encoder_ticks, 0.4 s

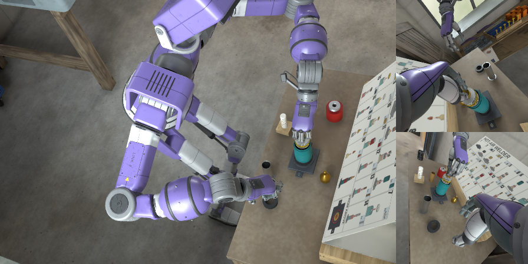R joints 4 68 18 127 82 -63 -19, 381 -293 183, 1 0 -100, 71 71 0, 58, tips 15 10 124, 24 84 126, 6 83 125, -10 40 66. L joints 99 31 -86 106 83 -52 -15, 433 -52 172, 1 -2 -100, -7 100 -2, 6, tips 16 -36 124, 24 -58 125, 7 -56 124, -10 -40 66. Torso joints 432. Base. Camera 709 -817 1527, -38 42 -82, 91 35 -23
2095,2826,2257,3489,2985,1336,1829,58,15,10,124,24,84,126,6,83,125,-10,40,66,3172,2398,1073,3250,2998,1456,1878,6,16,-36,124,24,-58,125,7,-56,124,-10,-40,66,432,0,0,2048

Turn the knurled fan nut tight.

2099,2828,2254,3486,2987,1337,1829,58,15,10,124,24,84,126,6,83,125,-10,40,65,3163,2253,1117,2968,3294,1172,1212,7,15,-36,125,23,-58,125,6,-59,127,-10,-40,67,431,0,0,2048
